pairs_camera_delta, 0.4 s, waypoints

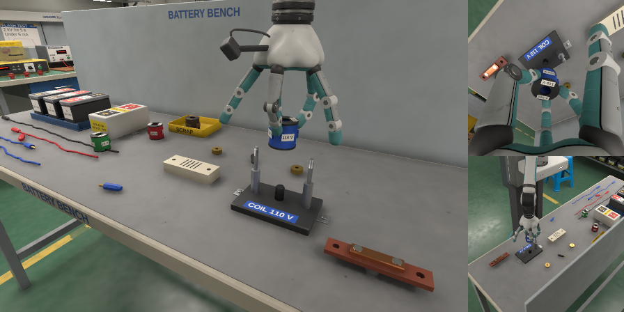R 83 -56 445, 0 91 42, 49 -37 79, 42, tips 0 -28 146, 97 -31 142, 17 24 146, -17 25 146, -89 -29 145. Base. Camera 1128, -1 -91 -42

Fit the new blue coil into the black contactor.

position x=+4 y=+57 z=+26 rotation rx=+0.1 ry=+0.3 rz=-0.3 grip=-15 thumb thumb_x=+0 thumb_y=+15 thumb_z=-7 index index_x=+0 index_y=+0 index_z=+0 middle middle_x=-9 middle_y=-11 middle_z=-6 ring ring_x=+8 ring_y=-11 ring_z=-5 little little_x=+0 little_y=+0 little_z=+0 | base forward=+0 left=+1 turn_left=+0.0
